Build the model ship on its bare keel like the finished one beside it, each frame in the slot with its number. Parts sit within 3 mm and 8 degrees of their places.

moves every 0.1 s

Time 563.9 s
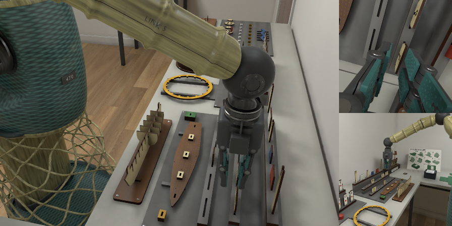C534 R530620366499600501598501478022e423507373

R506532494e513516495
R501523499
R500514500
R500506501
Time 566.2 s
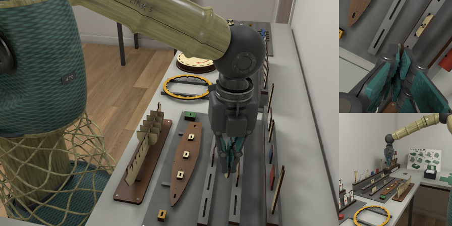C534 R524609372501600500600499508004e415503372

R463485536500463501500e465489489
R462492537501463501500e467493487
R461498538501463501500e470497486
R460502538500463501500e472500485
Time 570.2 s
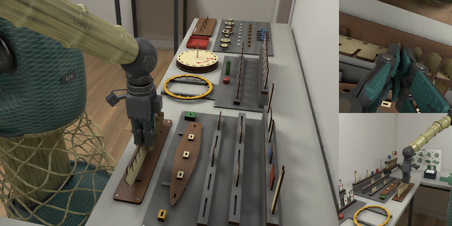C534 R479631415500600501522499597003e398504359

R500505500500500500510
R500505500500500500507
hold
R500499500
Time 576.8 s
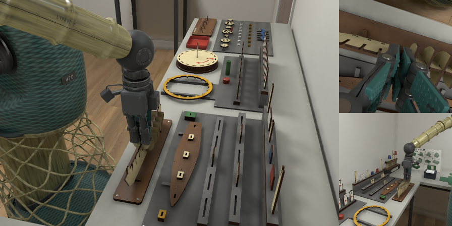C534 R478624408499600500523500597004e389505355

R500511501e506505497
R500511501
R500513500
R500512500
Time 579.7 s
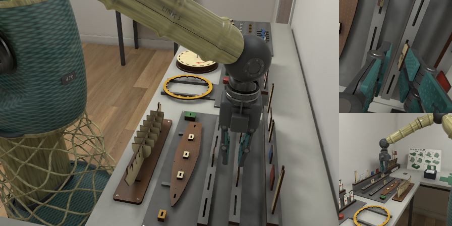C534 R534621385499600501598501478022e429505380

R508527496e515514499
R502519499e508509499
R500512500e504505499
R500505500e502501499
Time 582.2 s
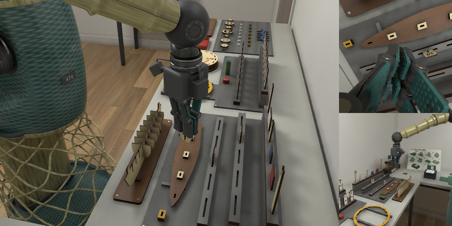C534 R503606394501600500570500571004e399500365

R451509515501460502500e465512473
R452511515500462501500e468514475
R456515514500471501500e472512480
R461517512500481501500e479510485
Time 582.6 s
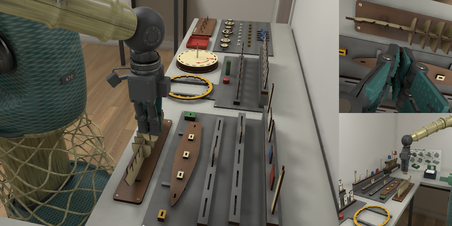C534 R483611400500600500528500596004e384505354

R473519509501490501500
R484519506
R493515503500500501500
R498510501
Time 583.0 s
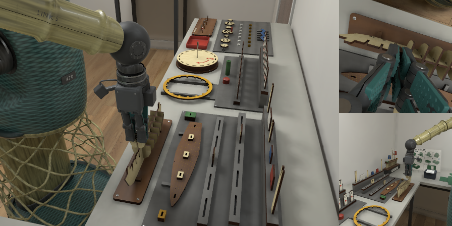C534 R477618402499600501522500597004e381507352

R500505500
hold
hold
hold
hold
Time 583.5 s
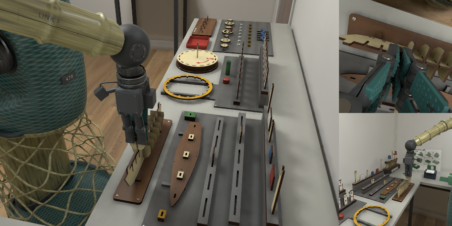C534 R477619402499600501523500597004e382507352

hold
R500505501
R500510501
R500513501
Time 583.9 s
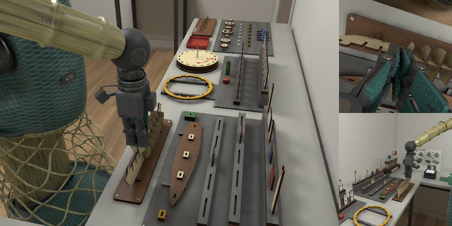C534 R477622402499600501523500597004e383507352

R500513500e506506497
R500512500
R500510500
R500511501
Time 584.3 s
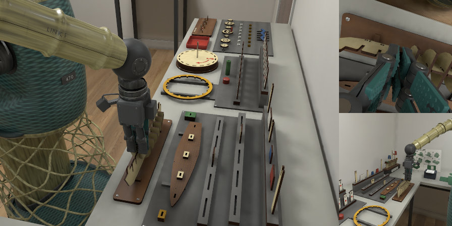C534 R477627402499600501523499597004e386509351

R500513501
R500512500
R500508500
R500504501
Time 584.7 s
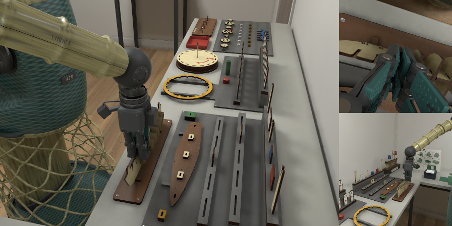C534 R477632402499600501523500597004e388510351

hold
hold
R500500500500500500510
R500499500500500500507
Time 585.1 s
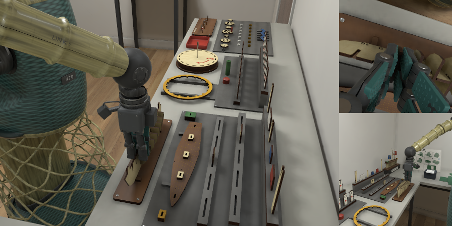C534 R477632402499600501523500597015e388510351

hold
R500498501
R500493501e496501498
R501485501500501500500
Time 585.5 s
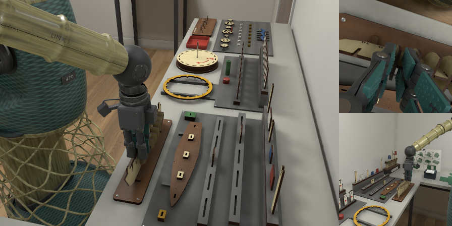C534 R477629402499600501523500597013e387510351

R505473501500505500500
R512465504500511500509e496485512
R526465509500522500500e511480521
R540471512500532500500e528477531
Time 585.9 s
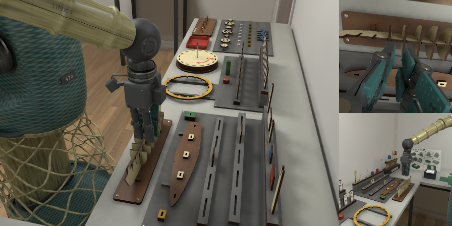C534 R485615404500600501546499589013e387504356

R550480515500537500500e540478538
R553488517500538500500e546483541
R554494517500537500500e548487541
R555499517500537499500e549492542
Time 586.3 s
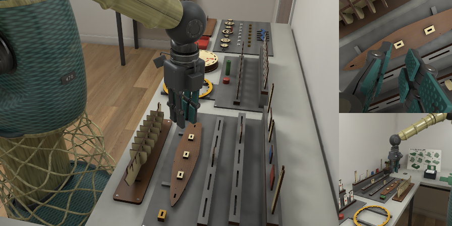C534 R508610412499600501587501550022e406496373

R555504517499538499500e549496543
R554508516499538499500e549501543
R554512516500537499500e548505543
R552517516500535499500e547511541
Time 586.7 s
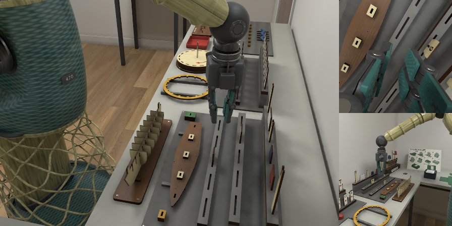C534 R532614419499600500600501495022e428496392

R545522514500525499500e543517531
R537526510500513499500e536521519
R523528506e526519510
R510527502e516515503
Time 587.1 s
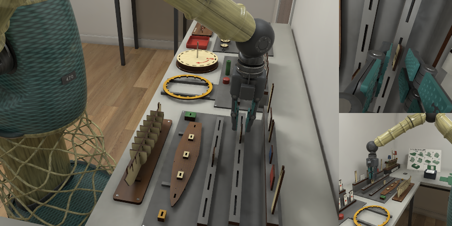C534 R545624423499600500597501477022e444504402

R502520500e508509500
R499512499e504504499
R499506500e502502499
R500502500
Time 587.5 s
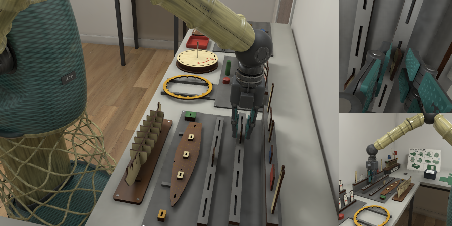C534 R546630423500600500597500477022e447507402

hold
hold
R500500500500500500478
hold
hold
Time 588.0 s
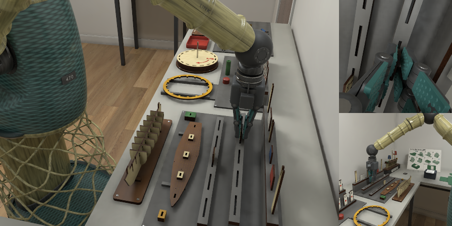C534 R546630423500600500597500477003e447507402

hold
hold
hold
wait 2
R500493500
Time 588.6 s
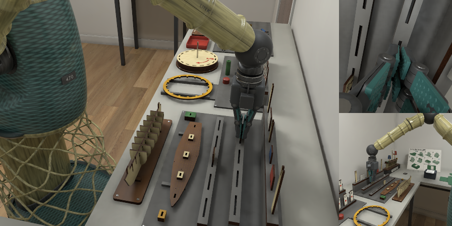C534 R546630423500600500597500477004e447507402

R500486500
R499477501
R498470500500499500500e488488499
R491463496500492500500e480486491
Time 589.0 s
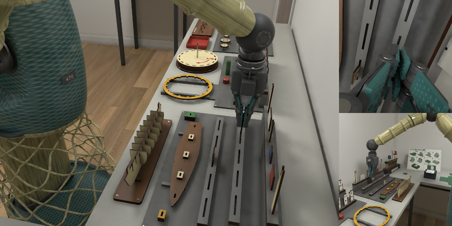C534 R545619423500600500598500480004e443503402

R481463492500483500500e472485481
R467469487500474500500e463486470
R455477483500467501500e457489461
R449486480500463501500e454494456
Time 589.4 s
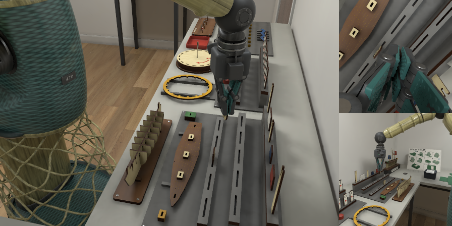C534 R529607417501600500598499522004e427496390

R448492479500462501500e453500455
R447498479500463501500e453505455
R447502480500463501500e454509456
R447505480500463501500e454513457
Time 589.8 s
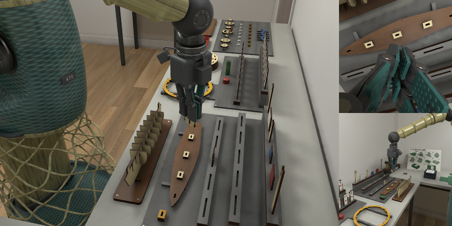C534 R506606408501600500571499571004e406498371

R447507480500463501500e454517458
R448510480500464502500e455520461
R451513481500467501500e457522465
R457516484500479501500e463518474
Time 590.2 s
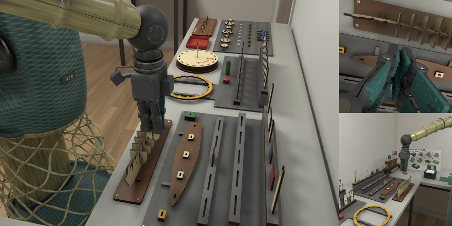C534 R484610399501600501528499596004e385506353

R465517487500490501500e472513483
R477517492e484509489
R487516496e494507493
R494513498
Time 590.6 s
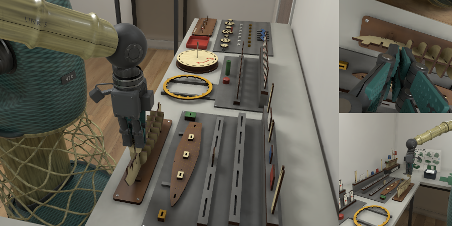C534 R475617396500600501523499597004e377510348

R498509500
R500504500
hold
hold
R500500501
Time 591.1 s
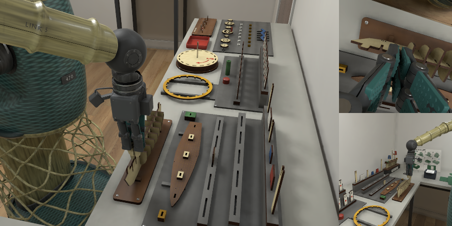C534 R475619396500600501523499597004e377511347

hold
hold
hold
R500500501
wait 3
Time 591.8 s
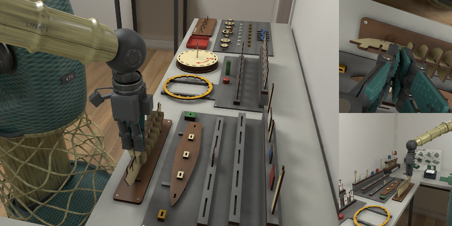C534 R475619396500600501523499597004e377511347

R501505500
R501510500
R500513500
R500513500
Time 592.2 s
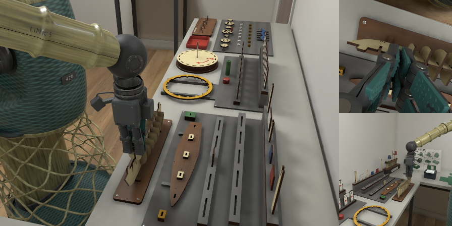C534 R475623396499600501523499597004e379511347

R500512501500500500500
R500510501e505505498
R500511501e505506497
R500513500500500500500e506505498
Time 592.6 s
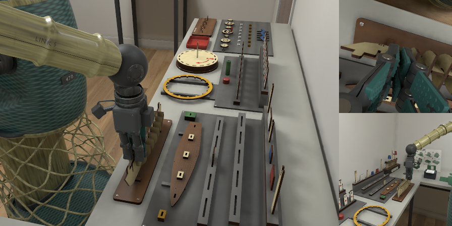C534 R475628396499600500523500597004e381513347

R501512500e506504498
R501508501
hold
hold
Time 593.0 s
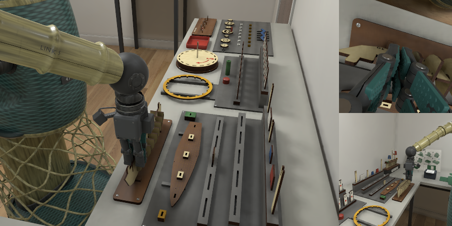C534 R475632396499600501523500597004e383514346

hold
R501500500500500500510
R501499500500500500507
hold
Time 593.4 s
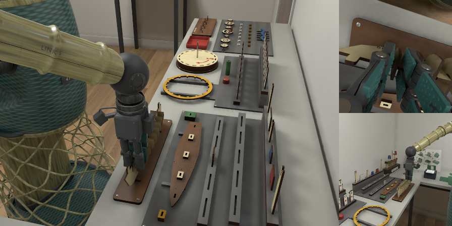C534 R475632396499600501523500597013e384514346

R500498501
R500493501
R500486501500501500500
R503474501500506500500e490491505
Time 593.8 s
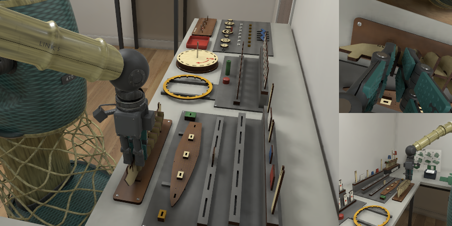C534 R475630396499600501523500597013e382513347

R508466502500513500509e492486510
R518467504500523500500e505480518
R528474507500532500500e519476525
R537483509499535500500e530477529
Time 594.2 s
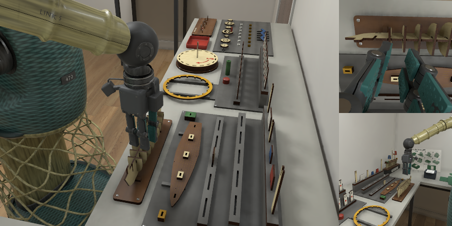C534 R481616397499600501548499588022e384505354

R540492510499536500500e537481531
R541499510500536500500e540485531
R541504510500536499500e541488531
R541509510500536499500e542492532
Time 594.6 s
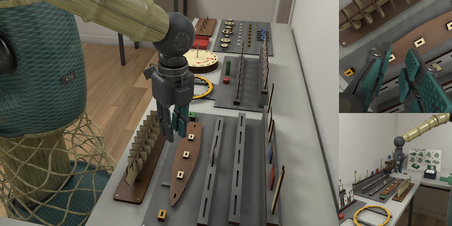C534 R501614402499600500590501544022e401498368

R540513510500536499500e542495533
R538517509500536499500e542498533
R536520508500534499500e541502531
R532525507500525499500e538508525
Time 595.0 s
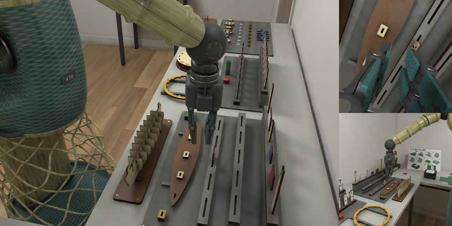C534 R516620405499600501600501497022e420497382

R526530506500515500500e534513517
R515530503500507500500e525514508
R506527501e516511502
R500518500e508507499
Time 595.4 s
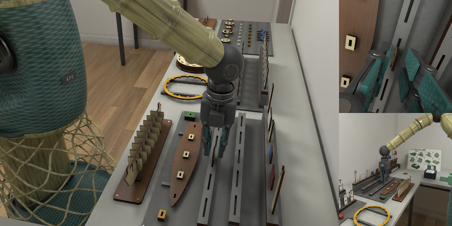C534 R525634407498600501597502477022e432503387

R499510501e504504499
R499505501e501502499
hold
hold
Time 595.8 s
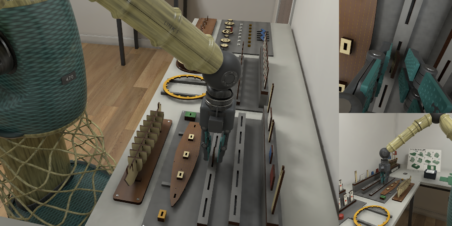C534 R525636408499600501597501477022e433504387

hold
R500500500
hold
R500500499
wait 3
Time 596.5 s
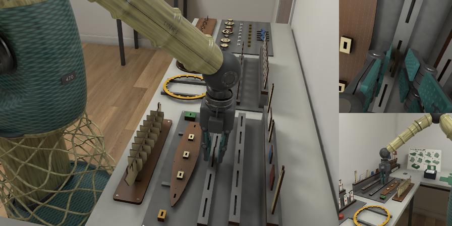C534 R525636407499600501597501477022e433504386

R500500500499500500478
hold
hold
hold
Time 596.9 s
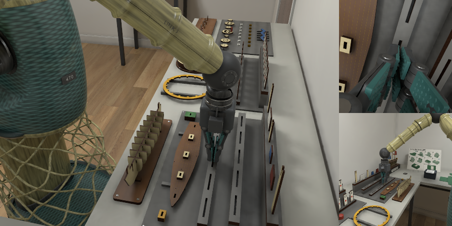C534 R525636407499600500597501477004e433504387

hold
hold
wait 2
R500494501
R500486501
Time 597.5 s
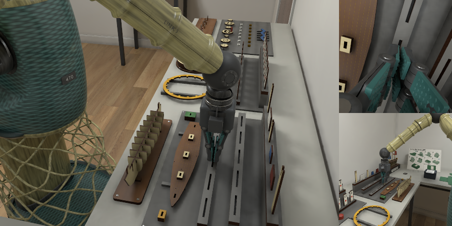C534 R525636407499600500597501477004e433503387

R499474500e487491498
R498465500500498500500e482489495
R491460497501485500500
R482460494501472500500
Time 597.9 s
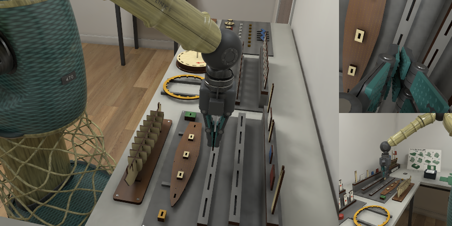C534 R524622407500600500599500487004e425499384

R472467490500465500500e460496469
R465476487500462500500e458502464
R460484486500461501500e457506463
R458490486500461501500e457510463
